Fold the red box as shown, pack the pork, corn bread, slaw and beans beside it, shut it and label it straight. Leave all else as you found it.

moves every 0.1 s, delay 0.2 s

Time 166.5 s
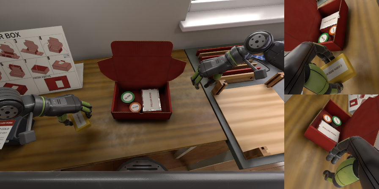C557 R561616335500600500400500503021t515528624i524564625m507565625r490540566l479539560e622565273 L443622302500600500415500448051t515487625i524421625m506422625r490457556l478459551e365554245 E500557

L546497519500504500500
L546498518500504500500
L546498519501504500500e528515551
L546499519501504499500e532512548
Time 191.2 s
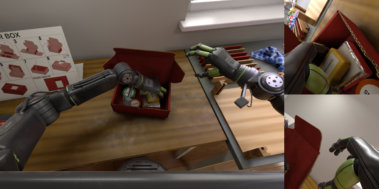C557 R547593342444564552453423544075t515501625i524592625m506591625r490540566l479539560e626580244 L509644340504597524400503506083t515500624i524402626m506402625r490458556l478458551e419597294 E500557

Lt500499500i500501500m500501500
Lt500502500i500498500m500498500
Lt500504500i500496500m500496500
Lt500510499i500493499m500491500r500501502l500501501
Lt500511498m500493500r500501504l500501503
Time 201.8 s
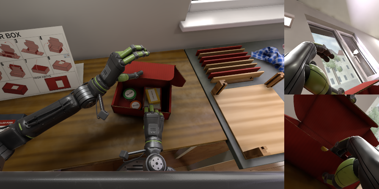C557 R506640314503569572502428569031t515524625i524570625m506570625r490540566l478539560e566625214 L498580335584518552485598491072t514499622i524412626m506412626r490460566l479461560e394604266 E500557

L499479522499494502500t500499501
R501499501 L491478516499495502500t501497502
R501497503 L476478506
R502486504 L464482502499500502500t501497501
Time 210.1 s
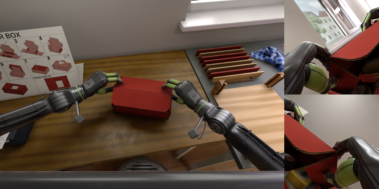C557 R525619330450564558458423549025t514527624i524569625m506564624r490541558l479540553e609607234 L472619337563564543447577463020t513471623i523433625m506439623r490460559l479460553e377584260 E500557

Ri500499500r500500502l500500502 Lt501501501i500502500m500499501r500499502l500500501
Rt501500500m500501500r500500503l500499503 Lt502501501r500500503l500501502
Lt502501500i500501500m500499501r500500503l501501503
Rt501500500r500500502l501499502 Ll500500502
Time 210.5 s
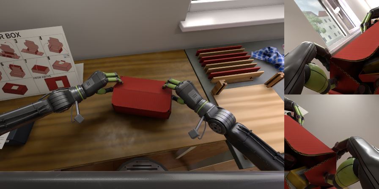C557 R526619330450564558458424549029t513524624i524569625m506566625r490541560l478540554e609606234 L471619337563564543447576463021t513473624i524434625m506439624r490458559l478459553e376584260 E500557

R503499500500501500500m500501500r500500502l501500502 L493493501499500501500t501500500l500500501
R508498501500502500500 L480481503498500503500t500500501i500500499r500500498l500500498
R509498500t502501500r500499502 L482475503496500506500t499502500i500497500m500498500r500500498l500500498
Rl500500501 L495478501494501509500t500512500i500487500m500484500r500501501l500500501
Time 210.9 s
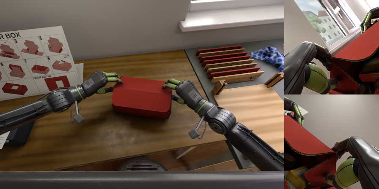C557 R527618330451564559458424549030t513524624i524570626m506568625r490541563l479540557e609606233 L469617337562566543446575463022t514473624i524435625m506439625r490459561l478460555e374578260 E500557

L505481500493501510500t501516500i500483501m500479500r500500503l501501503
L507483500494500510500r499500504l501502503
Rt501500500 L508485500495500509500t501507500i500493500r499500503l501501503
L508486499495501509500l500500502
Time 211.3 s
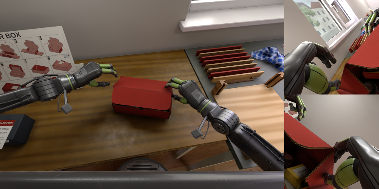C557 R528618330451565559459424550031t514524624i525571626m506568625r490540564l479540558e610605232 L467608338552578535436563456053t514487624i524419626m506420625r490459563l479461557e372563265 E500557

L509486499494501509500r500500502
R500500500 L509486499493500510500l500500501
Rr500500501 L510486498493500510500l500500501
L513485497492499511500
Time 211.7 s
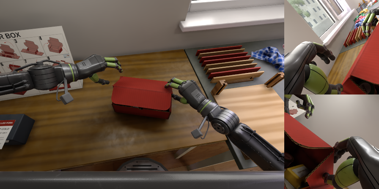C557 R528618330451565559459424549031t514523624i524570626m506568625r490540564l479540558e610605232 L470604337543586529429552452057t514489624i524417625m506418625r490459565l479461559e375545275 E500557

L518487496491497513500r500501501
L523491493491495513500
L528497490491492512500
L531500488491490511500e541476525
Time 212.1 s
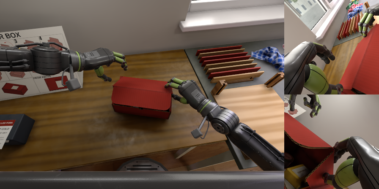C557 R528618330451565559459424549031t514523624i525570626m506568625r490540565l479540558e610605232 L476599336527595518423532444057t514490624i524417625m506417625r490460566l478461559e388521285 E500557

L532502488491490510500e540486525
L532503487491490509500e539493524
L532503487491490509500e540498523
L531503487491490510500e544496520
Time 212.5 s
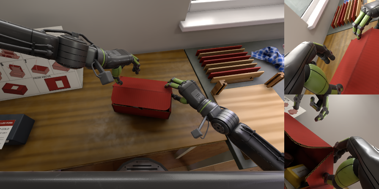C557 R528618330451565559459424550031t514523624i525570626m506568625r490540565l479540558e610605232 L489600331509599507429511430057t514490624i524417625m506417625r490460566l478461559e406514296 E500557

L530503487491490509500e549490515
L521501491494493506500e535493509
L508499496e514497503
hold
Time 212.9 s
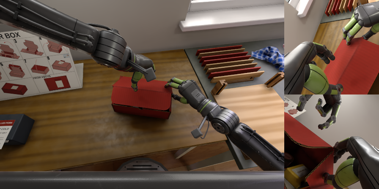C557 R528618330451565559459424550031t515523624i525570626m506568625r490540565l479540558e610605232 L501601325495600493440492420057t514490624i524417625m506417625r490460566l478461559e424511302 E500557

hold
L498499499
hold
hold
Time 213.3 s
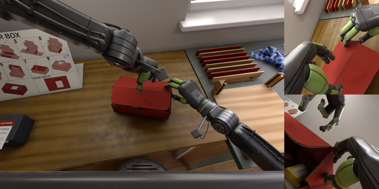C557 R528618330451565559459424549031t514523624i524570626m506568625r490540565l479540558e610605232 L502601325495600492441491420057t514490624i524417625m506417625r490460566l478461559e424511302 E500557

L499499499
L498499499
hold
hold
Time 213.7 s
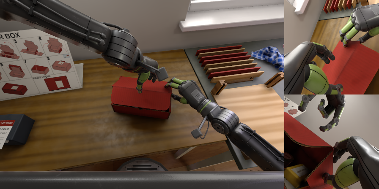C557 R528618330451564559459424550031t514523624i524570626m506568625r490540565l479540558e610605232 L502601325495600492441491420057t514490624i524417625m506417625r490460566l478461559e424511302 E500557

hold
Ri499499499m500501500 L499513498501500499500
Rt501495501i499504500m500506501l500500501 L499524497502500498500
Rt501489501i499511500m500513501r500500501 L498520497504500497500
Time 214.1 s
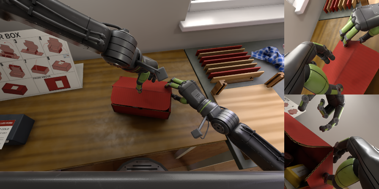C557 R528618330451564559459424549031t514523624i524570626m506568625r490540565l479540558e610605232 L502603325495600493441492420057t514490624i524417625m506417625r490460566l478461559e424513303 E500557

R501497500t500486500i500513500m500515500 L498507499505499497500
R513487503 L498500499504500498500
R524477510l500499501 L499499499502500499500t500499500
R517477526 Lt500499500
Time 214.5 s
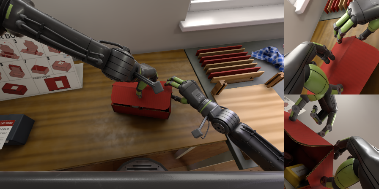C557 R531616331451564559459424549057t515511625i524583626m506583625r490540566l479540559e613603233 L502608325499600499441498419058t515490624i524417625m506417625r490460566l478461559e423519306 E500557

R504483539499498498500
R494492534497495495500
R491499523495493493500e509472544 L498500499
R491502515495492492500e508468540
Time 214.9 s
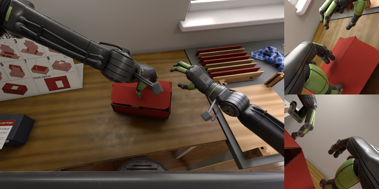C557 R534610344451567555454426549060t515509624i524584625m506584625r490540566l478539560e619593249 L502609325499600499441498419058t515490624i524417625m506417625r490460566l478461559e422519306 E500557

R493502510496493493500 Lt500498500
R494503507496494494500
R493503506496494494500e501468529
R494503509496493493500e496477527
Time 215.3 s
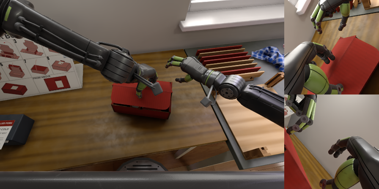C557 R531612349453576545442435549061t515509624i524584625m506584625r490540566l478539560e621579264 L502609324499600499441499419057t515489624i524417625m506417625r490460566l478461559e422519305 E500557

R491505512495491491500e489496524
R487506514493488489500e482509525
R486507515492487488500
R487507515492488489500
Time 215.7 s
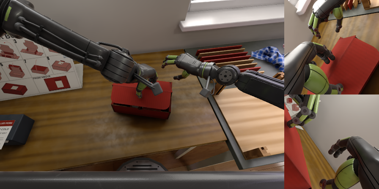C557 R528615354459585533428448545061t515509624i524584625m506584625r490540566l478539560e617576275 L502609324499600499441499419057t515489624i524417625m506417625r490460566l478461559e422519306 E500557

R487506515493488489500
R486507515493488488500
R485509515493489488500
R480512513494490490500
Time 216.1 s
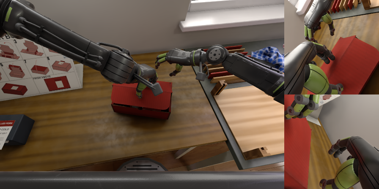C557 R523620361470594516412466534061t515509624i524584625m506584625r490540566l478539560e606576289 L502609324499600499441499419057t515489624i524417625m506417625r490460566l478461559e422519305 E500557

R470519510495492493500
R462525507497496495500 Lt500499501
R459528504e464510516
R465523499
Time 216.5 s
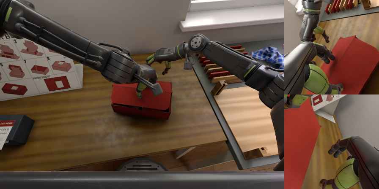C557 R511628365480598505406479526061t515509624i524584625m506584625r490540566l478539560e590578300 L502609324499600499441499419057t515489624i524417625m506417625r490460566l478461559e422519305 E500557

R481511491501500500500
R494502485 Lt499500500
R499499485 Lt499501499
R499499489
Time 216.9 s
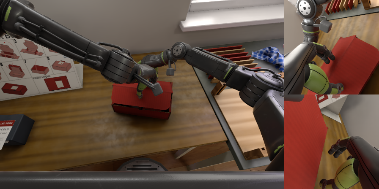C557 R502635362480598505405480526061t515509624i524584625m506584625r490540566l478539560e585581301 L502609324499600499441499419056t516488625i524417625m506417625r490460566l478461559e423519305 E500557

R499499495
hold
hold
hold
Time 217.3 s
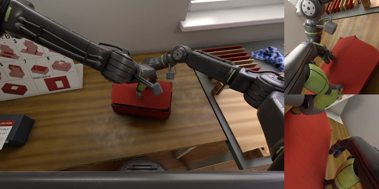C557 R501635360480598506406479526061t514509624i524584625m506584625r490540566l478539560e586581301 L502609324499600499441499419057t515489624i524417625m506417625r490460566l478461559e422519305 E500557

R499498496 L499501500503501498500
R499498494 L499503500506501496500
Rt501500500 L498505501507500495500
R499499497 L499506501507500494500e490518503
Rt503500500 L499509503507500494500
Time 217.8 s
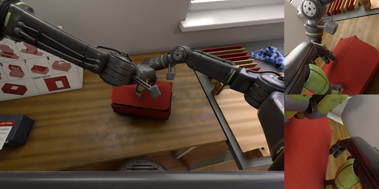C557 R501635359480598506406479526060t513509624i524584625m506584625r490540566l478539560e587581300 L502610324502600504440505420059t515491624i524417625m506417625r490460566l478461559e419524306 E500557

L499512503507500495500
Rt504500500 L500513505505500496500t498496500
L500514506504500497500t498494500
Rt505499501 L499514504504500497500t497492500
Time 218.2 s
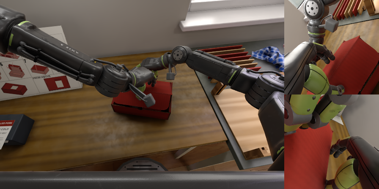C557 R501634359480598506406479526060t513510624i524584625m506584625r490540566l478539560e587581301 L502614326510599513441517421061t516494624i524417625m506417625r490460566l478461559e416532308 E500557

L499513501505500497500t497491500
L499508501t496490500
Rt506500500 Lt496489500
Rt504500500i500499500m500499500 L500500502502500499500t496488500
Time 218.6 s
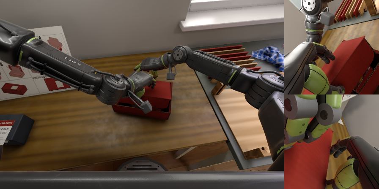C557 R501634359480598506406479525061t513509625i523584625m506584625r490540566l478539560e587581301 L502619327513598518442522422062t517495624i524417625m506417625r490460566l478461559e415540308 E500557

Rt503507500i500496500m500496500r500500499l501501499 L500500502t496487500
Rt503514499i500492500m500493499r500500497l501500497 Lt496487500
Rt503514499i500493500 Lt497486500
Rt503508500i500496500m500498500r500500497l501500497 L499501502t497487500e501501500
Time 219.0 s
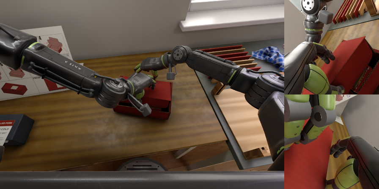C557 R501634359480598506406479525058t513510624i523583625m506582625r490540565l479539559e587581301 L502619326514597519442523422060t515493624i524417625m506417625r490460566l478461559e414541308 E500557

Rt503500500i500499499m500502500r500500497l501500497 L499506499502500499500t497487500e499506501
R499500497t503497501i501500500m500504501r500500497 L498511496504501497500
Rt503496501i501501500l500501498 L498512495506501496500
Rt503496500m500503500r499501499 L497511495508501495500t499491499
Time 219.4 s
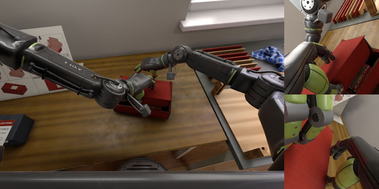C557 R501634359480598506406479526048t512517624i522581625m506579625r491540561l479539555e587581301 L502621326515597520442525422056t514488625i524417625m506417625r490460566l478461559e414544309 E500557

Rt503496500i501501500m500502500l500501500 L497508494508500494500
Ri501502500r500501501l500500502 L498506493506500495500t499493499
Rt503496500r500501502 L499503494501500499500t499495499
Rr500500503l500499502 L500501495497500503500t499497499
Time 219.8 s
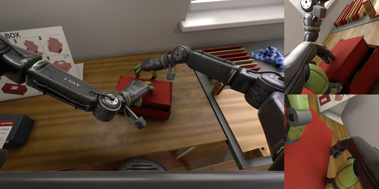C557 R501634359480598506406479526053t512515624i523581625m506583625r490540560l479540554e587581300 L501625323522593528444536426052t514484624i524417625m506417625r490460566l478461559e410555307 E500557

Rl500500502 L501499497t499498500
Rm500501500 Lt499498500i500502500
Rr500500501 Lt499498500m501501500
Rr500500501 L500500499t499498500i500503500
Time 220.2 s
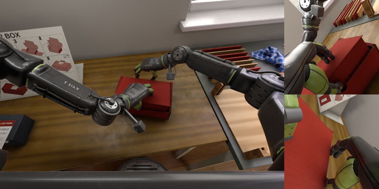C557 R501635359480598506406479526055t513513624i523582625m506583625r490540563l479540557e587581300 L501626321520594526443533425055t515486624i524415625m506416625r490460566l478461559e411553307 E500557

L500500499499500501500t499499500
Rl501499501 L502502499493500505500i500503500e511485506
Rt502498500r500500501 L503504499488500509500t499499500i500503500
L503505499486500512500t499499500i500503500
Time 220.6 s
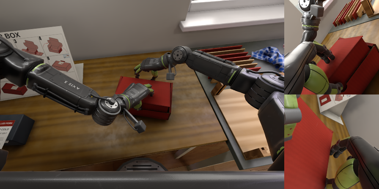C557 R501635359480598506406480526056t513512624i523582625m506584625r490540564l479540558e587581300 L501626321517596522442528423056t515487624i524416625m507417625r490460566l478461559e413551308 E500557

L503506499485500512500t499500500
L502505500486500511500
L501504500487500510500e525474503
L500504499488499509500t501501500
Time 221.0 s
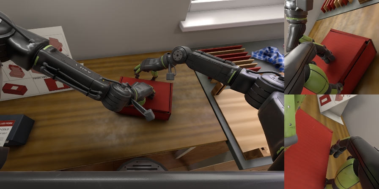C557 R501635359480598505406480526057t514511624i524583625m506584625r490540565l479539559e587581300 L501629320501600502440502420055t514487625i524418625m507417625r490460566l478461559e422540311 E500557

L500503498491499507500t501502500e517489501
L499503497494500504500
L498502496i500499500e501501500
L498494496m500499501e496501499
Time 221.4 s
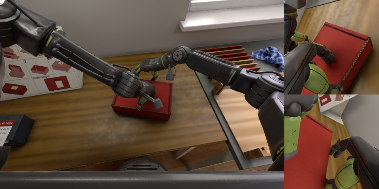C557 R501634359480598505406479526058t514511624i524583625m506584625r490540565l479539559e587581300 L502629321492599489441486421056t515489625i523419625m506417625r490460566l478461559e429532311 E500557

R500499500t501498500i500501500r500500501l500500501 L496486497500500501500e491497498
R501498506500501500500 L486480500505497497500e478495494
R504495511r500500501 L475481502510495494500i500499500
R511480508 L469482502512494492500m500501500
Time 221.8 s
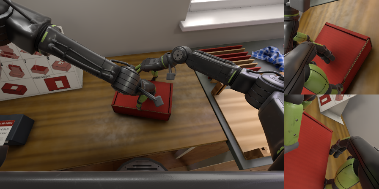C557 R501635360480598505406479526059t515510624i524584625m506584625r490540565l479539559e586581300 L499625320493599491442488419057t515489624i524418625m506416626r490460566l478461559e423532310 E500557

R519464501 L468482502512494492500
R528468490500501498500e528480493 L470482501512494492500
R534481481499503497500 L473485501511495493500
R536488478498503496500 L483491500507497496500
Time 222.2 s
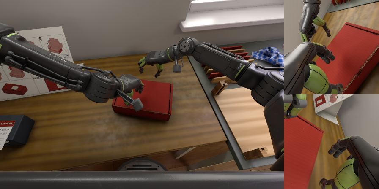C557 R510624360481598506406481527060t515509624i524584625m506584625r490540566l479539559e594575299 L487617322505599509449510414057t515489625i524417625m506417626r490460566l478461559e404535302 E500557

R536489478498502496500 L495496500
R536490479498502495500
R536489479498503495500 L501499500500500500500
R536489478498503496500
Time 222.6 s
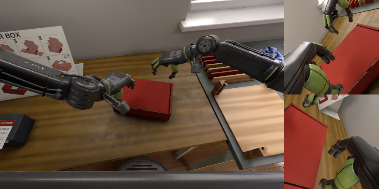C557 R526619352488599504406487531060t515509624i524584625m506584625r490540566l479539559e607569291 L482614323508598515452517414057t515489625i524417625m506417626r490460566l478461559e398537298 E500557

R535489477498503496500e524485476
R535489477498502495500 Le503496501
R535488478498502496500
R535489479498503496500
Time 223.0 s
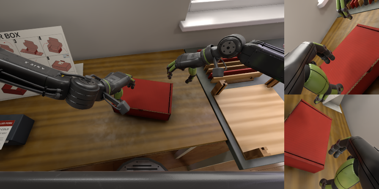C557 R542615342495600502407494536060t515509624i524584625m506584625r490540566l479539559e618563280 L482614323508598515452518414057t515489625i524417625m506417626r490460566l478461559e398536298 E500557

R533490480498503496500
R520493487499501497500
hold
hold
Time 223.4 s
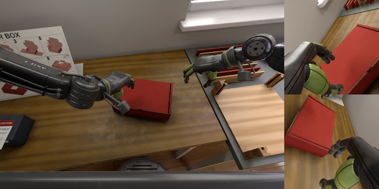C557 R555611335500600501408500539060t515509624i524584625m506584625r490540566l479539559e625559269 L482614323508598515452518414057t515489625i524417625m506417626r490460566l478461559e398536299 E500557

hold
hold
hold
B496500504
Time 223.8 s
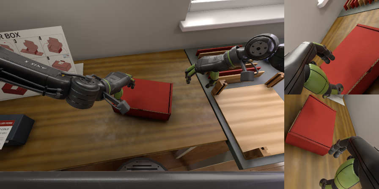C557 R555611335500600500408500539060t515509624i524584625m506584625r490540566l479539559e625559269 L482614323508598515452517414057t515489625i524417625m506417626r490460566l478461559e398536298 E500557

B485502515
B470503531
B456504544
L497497493 B447505552
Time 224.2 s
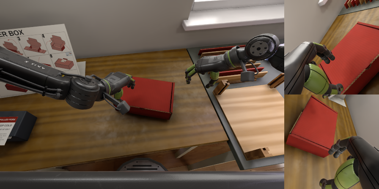C558 R555612333500600500408500539060t515509624i524584625m506584625r490540566l479539559e624559266 L482615321508599515452517414057t515489625i524417625m506417626r490460566l478461559e397536295 E500557

B444505555
B448504552
B458504543
B471503530
